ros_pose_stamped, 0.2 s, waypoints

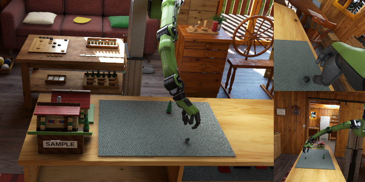R 98 -804 120, 7 -5 -100, 68 -73 8, 32, tips 15 23 124, 24 70 125, 7 70 125, -10 40 66. Base. Camera -349 -2120 1036, 11 87 -49, 99 -9 8
pose: {position: {x: 0.0980, y: -0.8037, z: 0.1200}, orientation: {x: 0.929, y: 0.368, z: 0.026, w: 0.035}}
gripper: {position: 0.0319}
thumb: {thumb_x: 0.0147, thumb_y: 0.0235, thumb_z: 0.1238}
index: {index_x: 0.0242, index_y: 0.0705, index_z: 0.1250}
middle: {middle_x: 0.0068, middle_y: 0.0702, middle_z: 0.1247}
ring: {ring_x: -0.0097, ring_y: 0.0400, ring_z: 0.0659}
base: {forward: 0.0000, left: 0.0000, turn_left: 0.000}

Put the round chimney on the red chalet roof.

pose: {position: {x: 0.0979, y: -0.8052, z: 0.0968}, orientation: {x: 0.928, y: 0.370, z: 0.028, w: 0.031}}
gripper: {position: 0.0321}
thumb: {thumb_x: 0.0148, thumb_y: 0.0233, thumb_z: 0.1239}
index: {index_x: 0.0242, index_y: 0.0705, index_z: 0.1249}
base: {forward: 0.0001, left: 0.0000, turn_left: 0.000}
